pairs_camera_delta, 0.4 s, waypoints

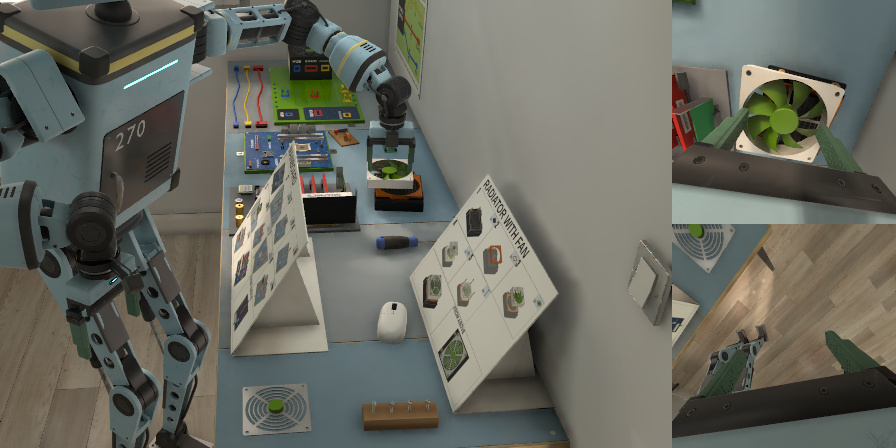R -370 172 1256, -3 85 53, -44 47 -77, 110. L 143 -153 2034, -1 85 53, 100 2 -2, 94. Base. Camera 1021, 2 -85 -53

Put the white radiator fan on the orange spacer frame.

R: position x=+0 y=+0 z=+0 | L: position x=+17 y=+11 z=-8 rotation rx=+0.2 ry=-0.3 rz=+0.6 grip=+3 | base forward=+0 left=+0 turn_left=+0.0
